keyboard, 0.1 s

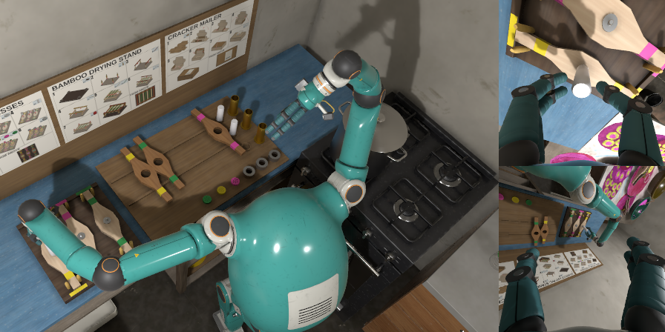R 206 964 774, -61 75 -26, -27 -51 -81, 126, tips 0 -75 146, 12 74 147, -12 74 147. L -456 1483 615, -2 100 2, 91 3 -41, 43, tips 0 30 145, 12 -30 147, -12 -30 147. Base. Camera 1600, 11 83 54, 99 -13 0

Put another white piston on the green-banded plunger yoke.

L> r13 s1
